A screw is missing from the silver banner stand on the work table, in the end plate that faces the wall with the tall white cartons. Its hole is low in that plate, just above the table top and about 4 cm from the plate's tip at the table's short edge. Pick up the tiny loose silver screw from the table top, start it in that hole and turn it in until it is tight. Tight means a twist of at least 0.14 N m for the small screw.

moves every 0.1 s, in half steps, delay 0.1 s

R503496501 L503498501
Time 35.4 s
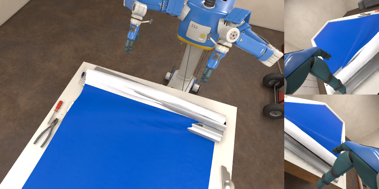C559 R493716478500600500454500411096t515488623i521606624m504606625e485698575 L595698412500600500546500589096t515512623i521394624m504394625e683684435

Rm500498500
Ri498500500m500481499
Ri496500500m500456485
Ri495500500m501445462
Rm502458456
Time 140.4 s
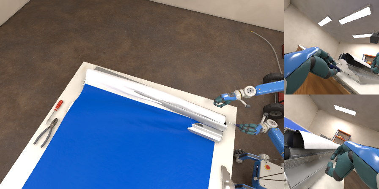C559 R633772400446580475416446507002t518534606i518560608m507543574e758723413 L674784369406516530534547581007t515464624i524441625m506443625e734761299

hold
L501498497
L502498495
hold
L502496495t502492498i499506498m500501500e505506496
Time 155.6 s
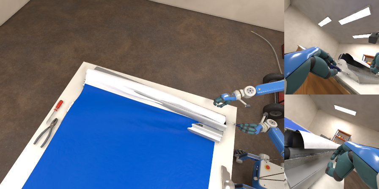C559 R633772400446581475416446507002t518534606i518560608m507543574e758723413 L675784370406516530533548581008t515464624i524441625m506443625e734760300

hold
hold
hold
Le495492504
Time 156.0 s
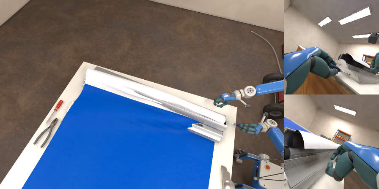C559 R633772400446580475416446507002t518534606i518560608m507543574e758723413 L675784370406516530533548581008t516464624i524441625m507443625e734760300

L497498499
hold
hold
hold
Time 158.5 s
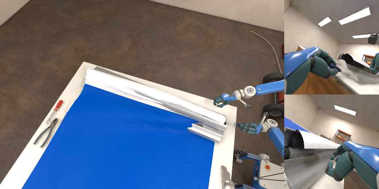C559 R633772400446581475416446507002t518534606i518560608m507543574e758723413 L675783370406516530533548581008t515464624i524441625m507442625e733760300

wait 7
L499498496
hold
hold
hold
hold
hold
Lt501492498m500502499
hold
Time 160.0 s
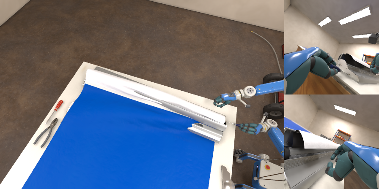C559 R633772400446581475416446507002t518534606i518560608m507543574e758723413 L675784370406516530533548581008t515464624i524441625m507442625e733760300

hold
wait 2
L499496498
hold
hold
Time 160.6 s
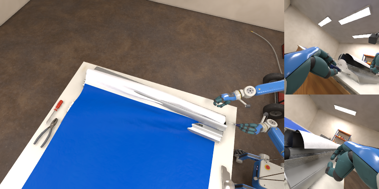C559 R633772400446581475416446507002t518534606i518560608m507543574e758723413 L675784370406516530533548581008t515464625i524441625m507443625e733760300

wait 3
L503496497i499506498
hold
L505498496
hold
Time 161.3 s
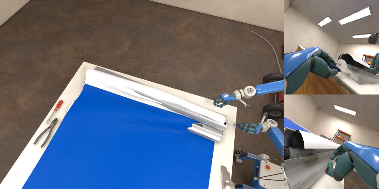C559 R633772400446581475416446507002t518534606i518560608m507543574e758723413 L675784370406516530534548581008t515464625i524441625m507443625e733760300

hold
L501496497
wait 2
L502496499
hold
L503496501
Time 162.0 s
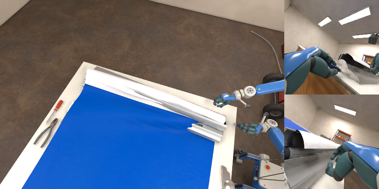C559 R633772400446581475416446507002t518534606i518560608m507543574e758723413 L675784370406516530533548581008t515464625i524441625m507443625e733760300

hold
hold
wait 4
L499496498
hold
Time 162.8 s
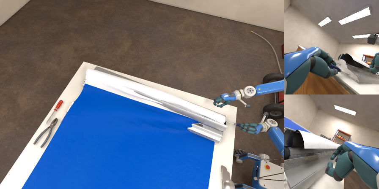C559 R633772400446581475416446507002t518534606i518560608m507543574e758723413 L675784370406516530533548581008t515464625i524441625m507443625e733760301

hold
L499496498
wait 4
L499498498498500501500
L499498498484502508500
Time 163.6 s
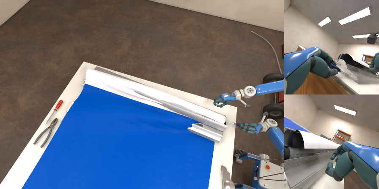C559 R633772400446581475416446507002t518534606i518560608m507543574e758723413 L675783370406516530533548581008t515464625i524441625m507443625e733759301

L499500498463504515500
L499502498439506525500e501508491
L499504498424508532500e501514478
L499506498412508539500
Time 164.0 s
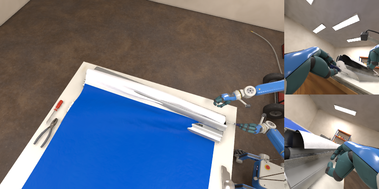C559 R633772400446580475416446507002t518534606i518560608m507543574e758723413 L675784371405514528530566569008t515464625i524441625m507443625e733760300

L499506496406510540500
L498504494401510544500
L496504493397510546500
L495504491397510546500e421454436
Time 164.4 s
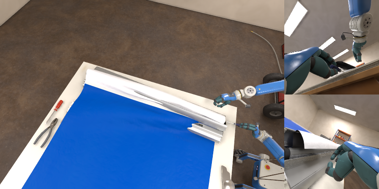C559 R633772400446580475416446507002t518534606i518560608m507543574e758723413 L675785371404506528511598516008t515464625i524441625m507443625e728760292

L497502491406510540500
L497500492438506528500
hold
L500498500494502502500
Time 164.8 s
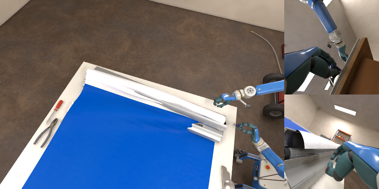C559 R633772400446581475416446507002t518534606i518560608m507543574e758723413 L675786369405499532485589458008t515464625i524441625m507443625e715752281

hold
hold
L499498498480502509500
L499498496456504519500
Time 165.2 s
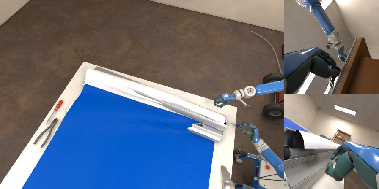C559 R633772400446581475416446507002t518534606i518560608m507543574e758723413 L675786369405499533484588456008t515464625i524441625m507443625e714751281

L496498493424506532500e442428467
L495496491404508541500e433398464
L494496489392510548500e433376470
L495494491388510549500e444366483
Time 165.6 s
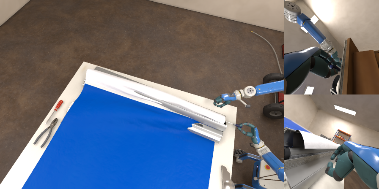C559 R633772400446581475416446507002t518534606i518560608m507543574e758723413 L674786369407497537468558425008t515464625i524441625m507443625e705739275

L496494493385510548500e455360505
L496490495385510548500e469352526
L496490493387510547500e485358549
Re497502497 L497488497388512549500e500368563
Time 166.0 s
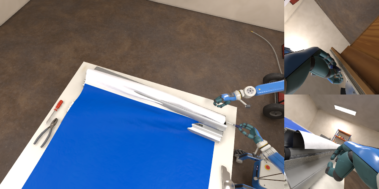C559 R633772400446581475416446507002t518534606i518560608m507543574e758723413 L674786368411499545456481412008t515464625i524441625m507443625e696714275

L499488498385512548500e519382587
L501488502387510547500e548378627
L503490503389510546500e589380675
L501488504393508545500e620402685
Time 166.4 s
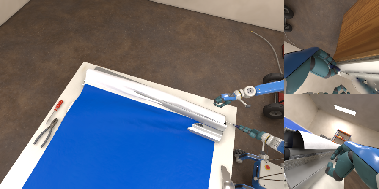C559 R633772400446581475416446506002t518534606i518560608m507543574e758723413 L673784367414506550468417455008t515464625i524441625m507443625e699690291

L499484504395508546500e618446654
L499484504399506545500e592492608
L499490504399508545500e556534570
L501494504397508544500e526572546
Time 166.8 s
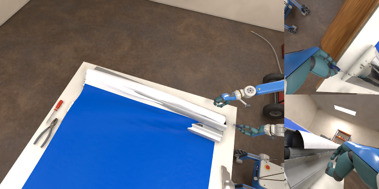C559 R634772400446580475416446507002t518534606i518560608m507543574e758723413 L673783368414514548496402521008t515464625i524441625m507443625e719677319

L501498504393508545500e510600530
L501498504389508546500e506624523
L502500506386508549500e514642516
L502500506388510551500e523646511
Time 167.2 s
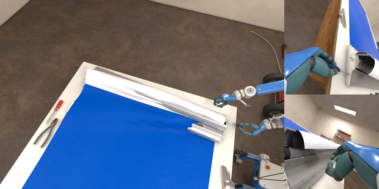C559 R633772400446581475416446507002t518534606i518560608m507543574e758723413 L674782369411521542523441578008t515464625i524441625m507443625e722693326

R501498497 L504502505388510551500e530646500
L504502505388510551500e532642489
L503504501395508546500e533622485
L502504499416508539500e526590483
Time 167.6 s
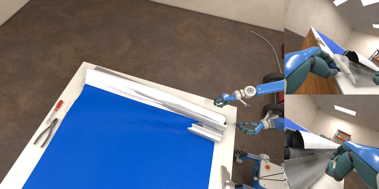C559 R634772400446580475416446507002t518534606i518560608m507543574e758723413 L674783370407519532536518592008t515464625i524441625m507443625e727719326

L502500499442506528500
L501498497471504514500
L499498498491502505500
L499498498
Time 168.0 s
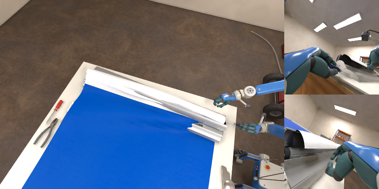C559 R633772400446581475416446507002t518534606i518560608m507543574e758723413 L675784371405515529532560573008t515464625i524441625m507443625e730731325

hold
hold
L501498497e497506492
L502498495e494510489
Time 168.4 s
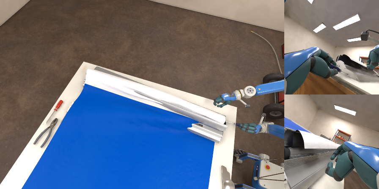C559 R633772400446580475416446507002t518534606i518560608m507543574e758723413 L675784371405514529532560573008t515464625i524441625m507443625e731731325

L504498494e495508491
L506496494502500499500e492506490
L507496496520498491500e482506483
L504494494542496481500e466506469
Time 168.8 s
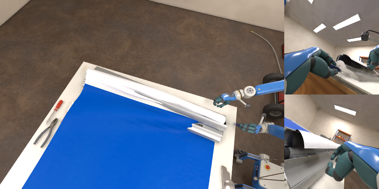C559 R633772400446581475416446507002t518534606i518560608m507543574e758723413 L675784370405515529532560573008t515464625i524441625m507443625e729732323

L500494494572494469500e451510449
L497490491593492462500
L494490489607490455500
L497490491614488451500e434496417
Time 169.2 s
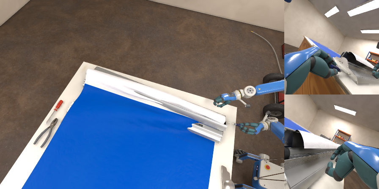C559 R633772400446580475416446507002t518534606i518560608m507543574e758723413 L675784370407519532536520591008t515464625i524441625m507443625e721732315

L497494491616488450500e440516398
L497494491618488449500
L496496489619488451500
L499498490619488451500
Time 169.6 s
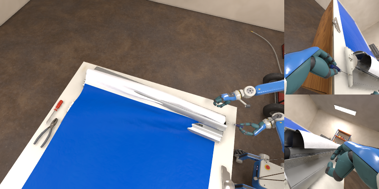C559 R633772400446581475416446507002t518534606i518560608m507543574e758723413 L675783369411521541521441578008t515464625i524441625m507443625e709734296

L499502490618490449500
L499504492620490449500
L501506491620490449500
L502508495619490451500e557582377
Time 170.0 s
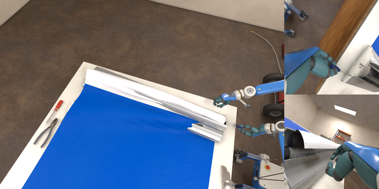C559 R633772400446581475416446507002t518534606i518560608m507543574e758723413 L674783368413515548490401511008t515464625i524441625m507443625e706742271

L503508497619490451500e583594396
L506510500617490452500e609606423
L507510502618490449500e631612457
L508512506618492449500e651614497
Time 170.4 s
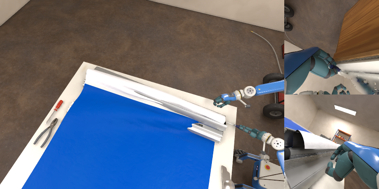C559 R633772400446581475416446507002t518534606i518560608m507543574e758723413 L674784367413504548462430439008t515464625i524441625m507443625e720759250

L508510506620490450500
L509508508620488450500
L510508509620488449500
L510504511618488449500
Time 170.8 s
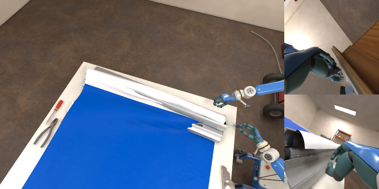C559 R633772400446581475416446506002t518534606i518560608m507543574e758723413 L674785367410498543457508410008t515464625i524441625m507443625e748778254

L508502512618488449500
L508496512619488451500e530496612
L508494512620488450500e495482603
L507490508618488449500e469472595
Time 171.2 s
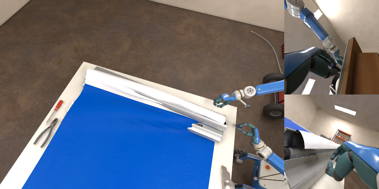C559 R633772400446581475416446507002t518534606i518560608m507543574e758723413 L675786369406499534479581445008t515464625i524441625m507443625e761781273

L504490505614488451500e463464589
L503492501579490465500e473472564
L503496501538494483500e484484535
hold
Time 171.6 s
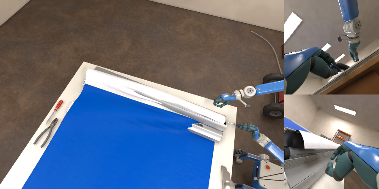C559 R633772400446581475416446507002t518534606i518560608m507543574e758723413 L675785370404505529509599512008t515464625i524441625m507443625e756776289

hold
L502494499
hold
hold
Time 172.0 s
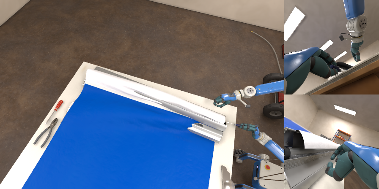C559 R633772400446581475416446507002t518534606i518560608m507543574e758723413 L675785370404506528511598516008t515464625i524441625m507443625e755776290

Le475494496
Le454488490
Le444484490
Le445480493
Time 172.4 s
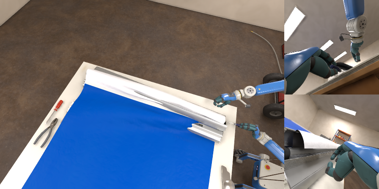C559 R633772400446580475416446507002t518534606i518560608m507543574e758723413 L676785370404506528511598516008t515464625i524441625m507443625e751775289

Le446476497
Le446474504
Le448470507
Le451468510
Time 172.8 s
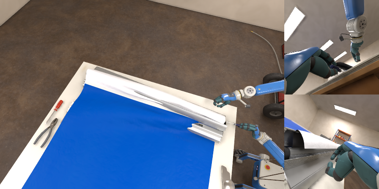C559 R633772400446581475416446507002t518534606i518560608m507543574e758723413 L675785370404506528511598516008t515464625i524441625m507443625e741771287

Le455466515
Le458464521
L501496497504500499500e464464525
L501496497516498492500e486478526
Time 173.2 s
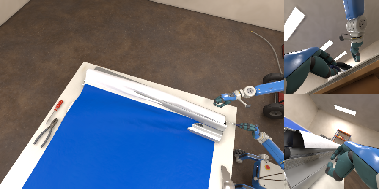C559 R633772400446581475416446507002t518534606i518560608m507543574e758723413 L675785370404506528511598516008t515464625i524441625m507443625e732764289

L504494499533496485500
L504492501555494475500
L504492499574492469500
L502492499583492465500e524494540
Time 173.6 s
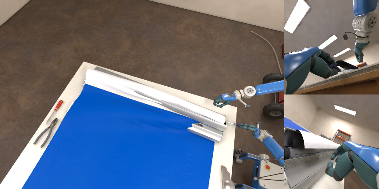C559 R633772400446581475416446507002t518534606i518560608m507543574e758723413 L675785370404509528518592535008t515464625i524441625m507443625e732762294

L502490499586492462500e502480537
L499488498585492465500t503492497i499505498e482470527
L501490497584490463500e486480513
L501492496583490463500e499502496
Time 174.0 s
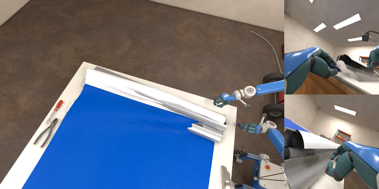C559 R633772400446580475416446507002t518534606i518560608m507543574e758723413 L675784370406515530533553578008t515464625i524441625m507443625e734760300

L500492494584492463500t502491497i499506498e509516484
L499492492585492465500i499507498e519526476
L499492492585492465500t501491498e520528472
L499494492583492465500e528534471
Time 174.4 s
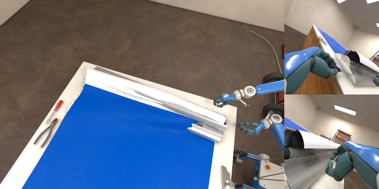C559 R633772400446580475416446507002t518534606i518560608m507543574e758723413 L675783370408520535534495594008t516464624i524440625m507443625e734762298

L497494492583492465500
L497496492583492465500
L499496492583492465500e531530468
L499496492568494470500e526526472
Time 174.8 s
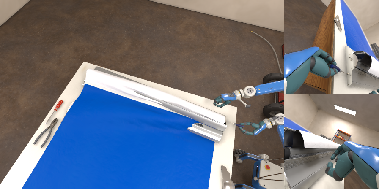C559 R633772400446581475416446507002t518534606i518560608m507543574e758723413 L675783369411520541521439576007t516464624i524440625m507443625e740769292

L500496494552496478500e520518478
L501498496528498488500
L501498497511498496500
L501498497t501492498i499506498
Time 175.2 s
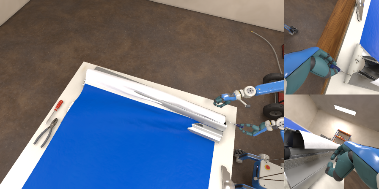C559 R633772400446581475416446507002t518534606i518560608m507543574e758723413 L675782369413518545507413549007t516464624i524440625m507443625e745773288

hold
hold
L501498497t501493497
L499500496
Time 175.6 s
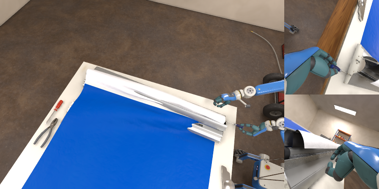C559 R633772400446581475416446507002t518534606i518560608m507543574e758723413 L675783369412518545507413548008t515464625i524440625m507443625e745773288

L499502496t501494498m500501500
L499502496t501492497
Lm499502499
Lt502491497i498507498m499503499
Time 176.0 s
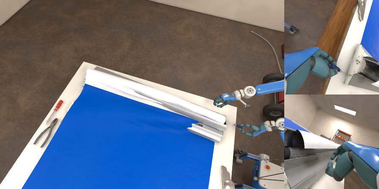C559 R633772400446581475416446507002t518534606i518560608m507543574e758723413 L674783368413518545507413548008t515464624i524441625m507442626e745773287

L501498497
Lt502491498
hold
hold
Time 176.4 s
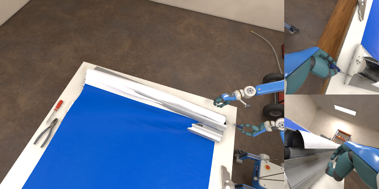C559 R633772400446581475416446507002t518534606i518560608m507543574e758723413 L674783368413518545507413548007t515464624i524441625m506443625e745773287

hold
L501498496
L501500496
hold
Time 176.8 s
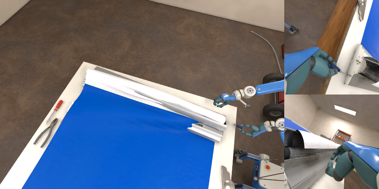C559 R633772400446581475416446507002t518534606i518560608m507543574e758723413 L674784368413518545507413548007t515464624i524441625m506443625e745773287

Lt501492498m500501500
L501498497
hold
Lt501493498i499505498
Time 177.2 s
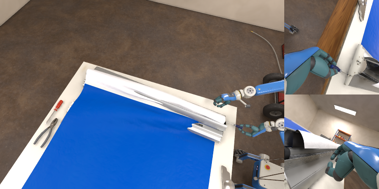C559 R633772400446581475416446507002t518534606i518560608m507543574e758723413 L674784368413518545507413548008t515464624i524441625m506443626e745773287

hold
Lt501494498
Lm501501499
hold
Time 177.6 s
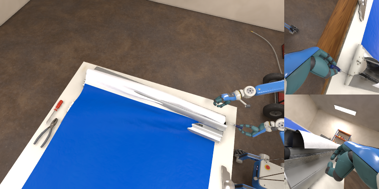C559 R633772400446581475416446507002t518534606i518560608m507543574e758723413 L674784368413518545507413548008t515464624i524440625m506443626e745773287

hold
L504496499
hold
L504496501
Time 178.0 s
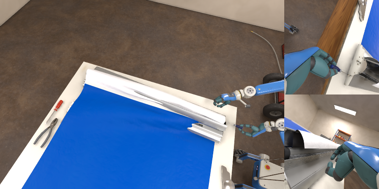C559 R633772400446581475416446507002t518534606i518560608m507543574e758723413 L674784368413518545507413548008t515464624i524441625m507443625e745773287

hold
L502496499
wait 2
L499496498
hold
L499496498
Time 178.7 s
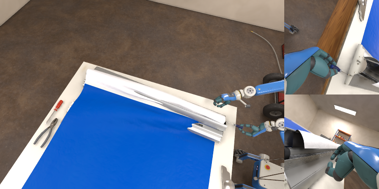C559 R633772400446581475416446507002t518534606i518560608m507543574e758723413 L675784368413518545507413548008t515464624i524441625m507443625e746773287

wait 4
L502496499
hold
L500496500
hold
hold
